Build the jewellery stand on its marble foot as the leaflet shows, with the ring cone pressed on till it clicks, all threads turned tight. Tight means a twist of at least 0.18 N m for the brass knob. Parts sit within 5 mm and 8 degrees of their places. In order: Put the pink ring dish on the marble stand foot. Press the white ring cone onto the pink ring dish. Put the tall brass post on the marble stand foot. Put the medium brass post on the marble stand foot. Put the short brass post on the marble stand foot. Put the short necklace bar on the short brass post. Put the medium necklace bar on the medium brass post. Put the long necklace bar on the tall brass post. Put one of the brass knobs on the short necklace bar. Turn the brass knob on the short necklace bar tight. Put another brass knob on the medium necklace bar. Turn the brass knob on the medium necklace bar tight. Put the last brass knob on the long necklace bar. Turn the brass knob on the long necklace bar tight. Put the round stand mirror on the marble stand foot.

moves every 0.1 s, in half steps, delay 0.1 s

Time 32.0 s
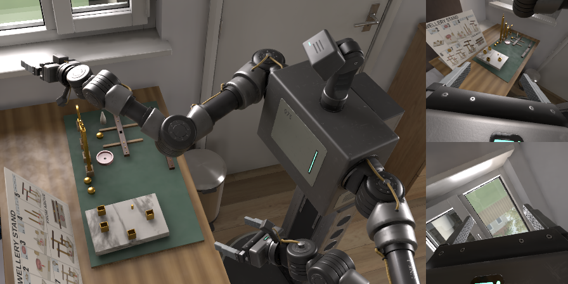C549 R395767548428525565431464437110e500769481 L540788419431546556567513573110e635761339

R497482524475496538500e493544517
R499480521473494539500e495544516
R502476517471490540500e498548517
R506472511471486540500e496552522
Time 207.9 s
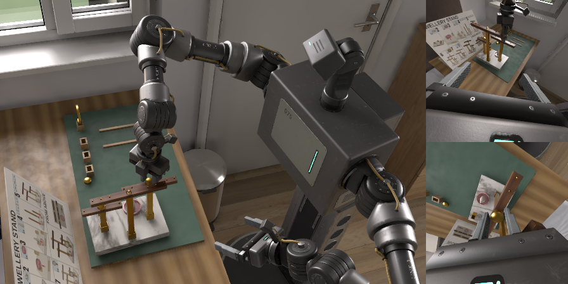C549 R483818475500600500589500455032e480727533 L540788419431546556567513573110e635761339

R500500500500388500500
R501498502500388500500
R501500502500388500500e507482496
R500500500500390500500
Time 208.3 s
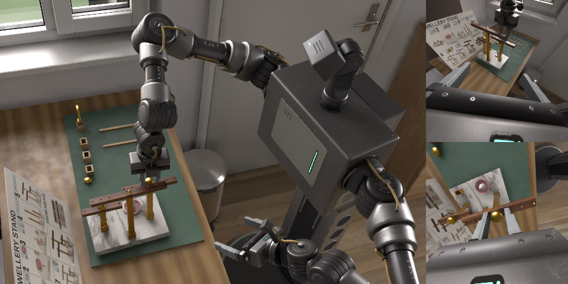C549 R483818475500600500594500534032e481724532 L540788419431546556567513573110e635761339

R500500500500390500500
R500500500500390500500
R500498500498390501500e511482494
R500498500498390501500
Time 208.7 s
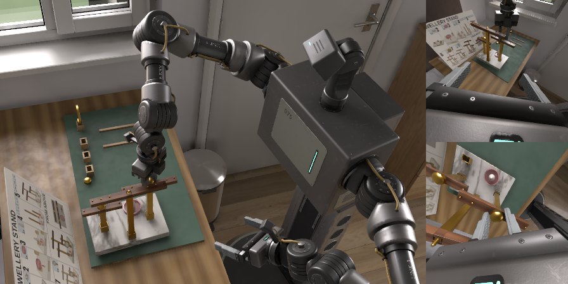C549 R483818475501600500541500591032e483721531 L540788419431546556567513573110e635761339

R501500502500388500500
R501500502500390500500e502498499
R500500500500388500500
R500500500500390500500
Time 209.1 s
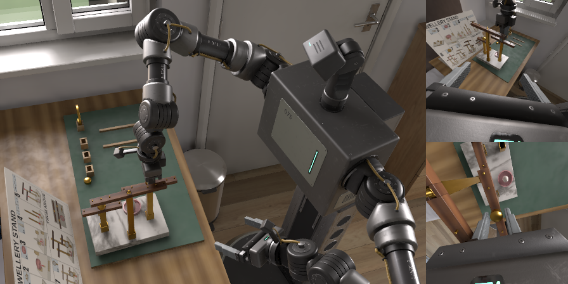C549 R483818475500600500462500592032e484718530 L540788419431546556567513573110e635761339

R500500500498390501500e500498500
R500500500498388501500e496506505
R500500500500390500500
R500500500500390500500e500502500
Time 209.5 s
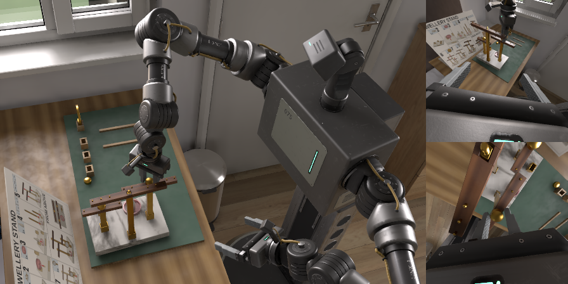C549 R483818475500600500407500536032e484718530 L540788419431546556567513573110e635761339

R500498500500390500500e497504504
R501500502500388500500
R500500500500388500500
R500500500500388500500e498502501
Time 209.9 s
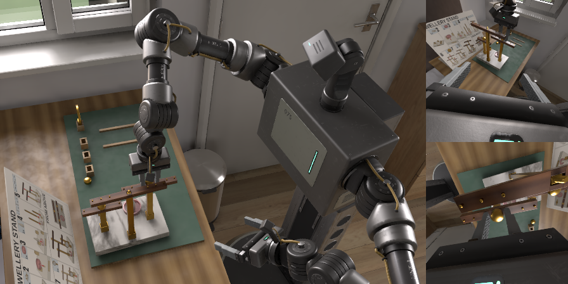C549 R483818475500600500410500457032e484718530 L540788419431546556567513573110e635761339

R500500500500390500500
R500500500500390500500
R500500500500388500500
R501500502500394500500
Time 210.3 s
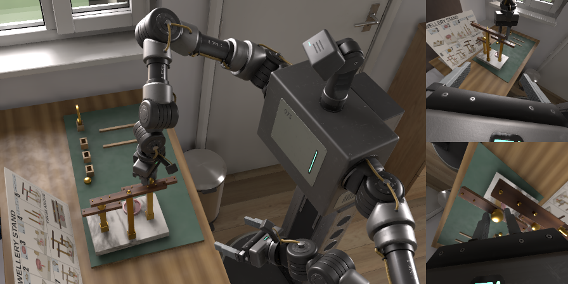C549 R483818475500600500468500405032e485718530 L540788419431546556567513573110e635761339

R501498502500430500500
R500498500500472500500
hold
R500500500500500500482
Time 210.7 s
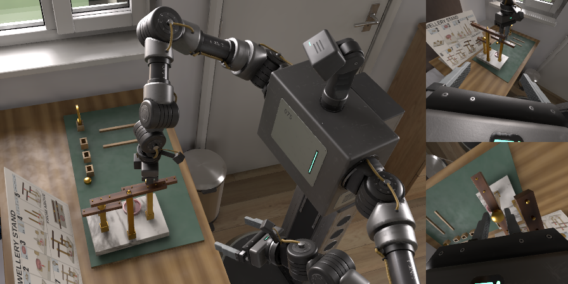C549 R483818475500600500509500400032e486716529 L540788419431546556567513573110e635761339

R500500500
hold
hold
R500500500500506500500
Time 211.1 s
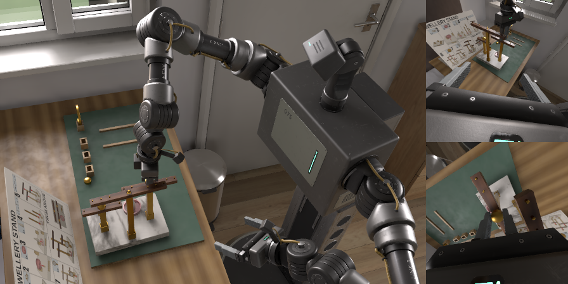C549 R483818475500600500509500400025e486716529 L540788419431546556567513573110e635761339

R500500500500542500500
R500500500500584500500
R498500501500608500500e491512509
R499500503500612500500
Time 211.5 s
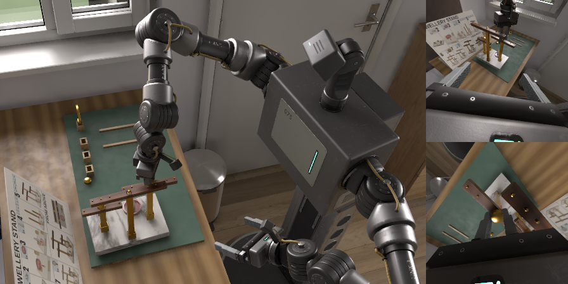C549 R483818475500600500470500405024e485717530 L540788419431546556567513573110e635761339

R501500502500612500500
R501500502500612500500
R500500500500612500500e495512503
R500500500500614500500
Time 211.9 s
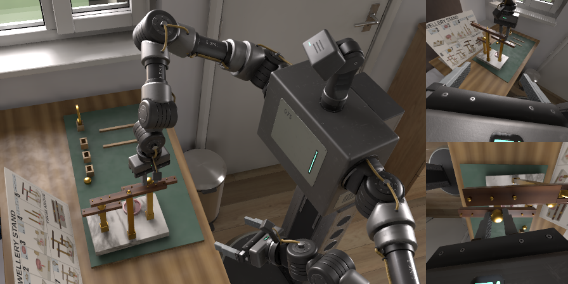C549 R483818475500600499410500457024e483721531 L540788419431546556567513573110e635761339

R500500500502612499500
R500500500502612499500
R501500502500612500500e495512503
R501500502500612500500
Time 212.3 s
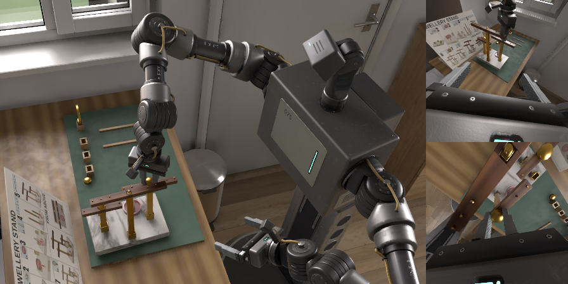C549 R483818475500600500407500536024e481724532 L540788419431546556567513573110e635761339

R501500502500612500500
R501500502502612499500
R500500500502614499500
R500500500502612499500e498506496
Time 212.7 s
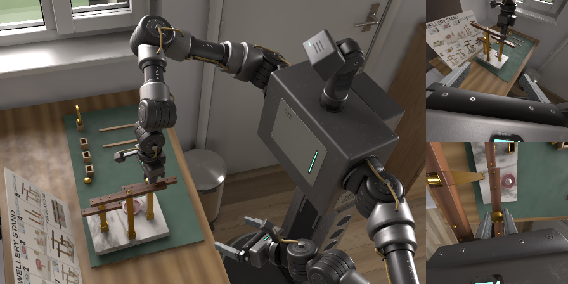C549 R483818475500600499463501593024e480727533 L540788419431546556567513573110e635761339

R501498502502612499500e504488495
R501498502502612499500
R501498502502612499500e499502498
R501500502502612499500e501498497
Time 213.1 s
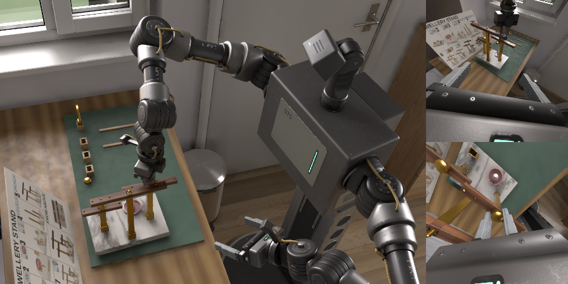C549 R483818475500600500542500591024e480728533 L540788419431546556567513573110e635761339

R501500502502612499500e504490495
R503500501502612499500
R503498501502612499500
R500498500500612500500e500500500
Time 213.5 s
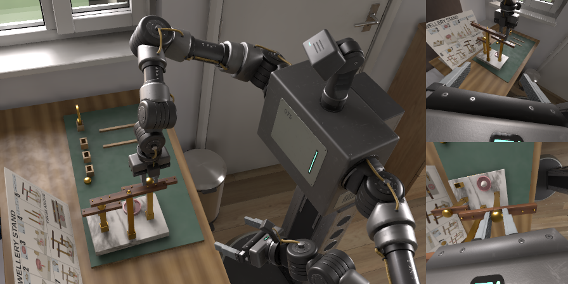C549 R483818475500600500595500531024e480727533 L540788419431546556567513573110e635761339

R500498500499614498500e505488497
R500498500499612498500
R502498499500612500500
R500498500500608500500e496510502
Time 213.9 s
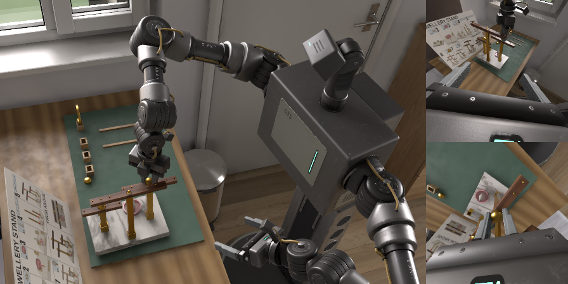C549 R483818475500600500588500452024e480728533 L540788419431546556567513573110e635761339

R500498500499570498500
R501498502500528500500
R503498501500506500500
hold
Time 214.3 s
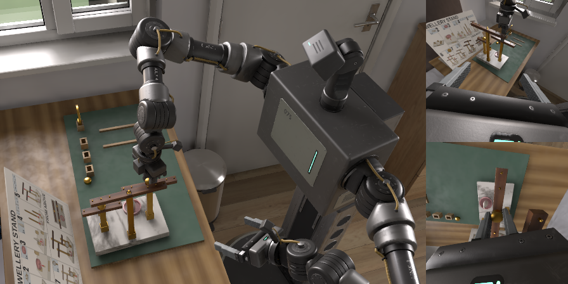C549 R483818475500600500560500420024e479729533 L540788419431546556567513573110e635761339

R500498500500500500510
R500498500500500500508
hold
hold
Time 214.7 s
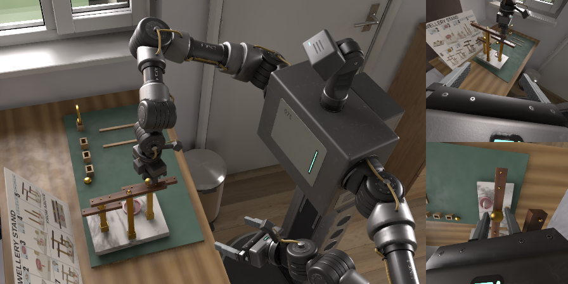C549 R483818475500600500560500420032e479729533 L540788419431546556567513573110e635761339

R501500502500498500500
R500502500500494500500
R500502500500484500500
R500500500500450500500
R500500500500414500500
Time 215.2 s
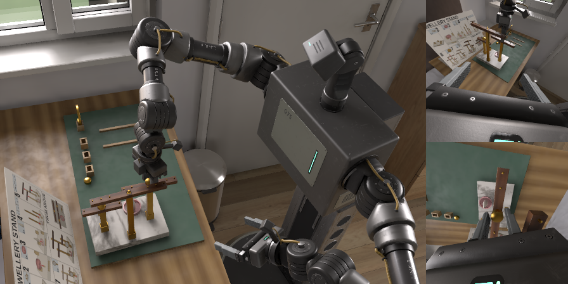C549 R483818475500600500564500423032e479729533 L540788419431546556567513573110e635761339

R500500500500394500500e505484497
R500500500500388500500
R500498500500390500500
R501500502500390500500e508484498
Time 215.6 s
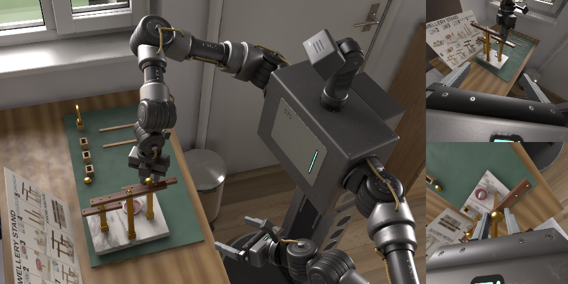C549 R483818475500600500599500483032e480727533 L540788419431546556567513573110e635761339

R500500500500388500500
R500498500500390500500
R500498500500388500500e507482496
R501500502500388500500
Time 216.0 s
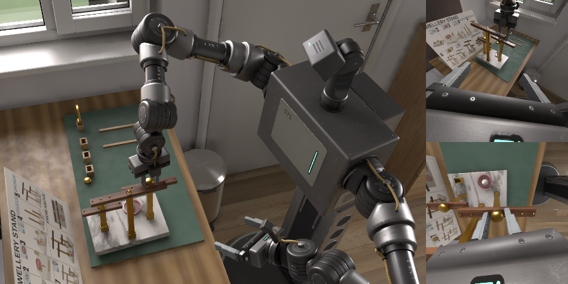C549 R483818475500600500580500560032e481724532 L540788419431546556567513573110e635761339

R500500500500390500500
R500500500500390500500e509482495
R500500500498388501500
R501500502498388501500
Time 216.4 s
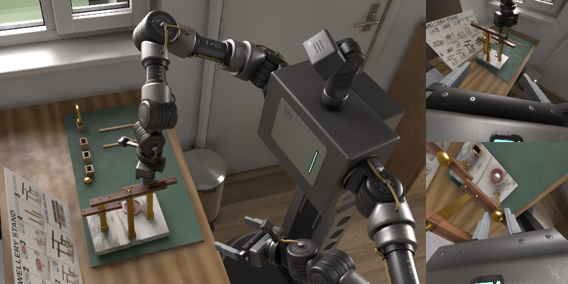C549 R483818475500600500513500599032e483720531 L540788419431546556567513573110e635761339

R501500502500388500500
R500498500500388500500e502498499
R500498500500388500500
R500500500500390500500
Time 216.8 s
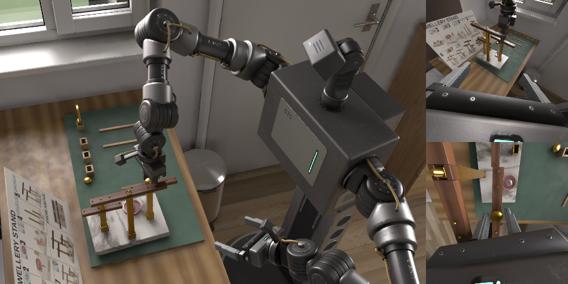C549 R483818475500600500436500577032e484718530 L540788419431546556567513573110e635761339

R500500500500388500500e498504501
R500500500500390500500
R500500500500388500500
R500500500500388500500e498500501
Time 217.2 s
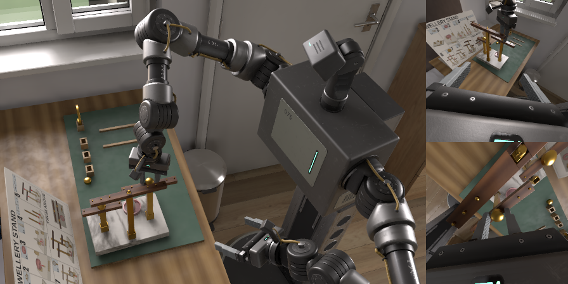C549 R483818475500600500400500507032e484718530 L540788419431546556567513573110e635761339

R501500502500388500500
R500500500500390500500
R500500500500388500500e502498499
R500500500500390500500e496508505
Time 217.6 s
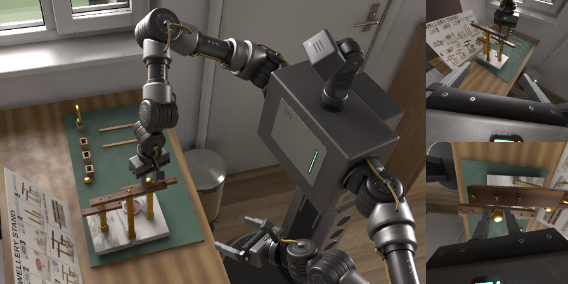C549 R483818475500600500427500432032e485717530 L540788419431546556567513573110e635761339

R500500500500390500500
R500500500500394500500
R500500500500430500500
R501500502500472500500
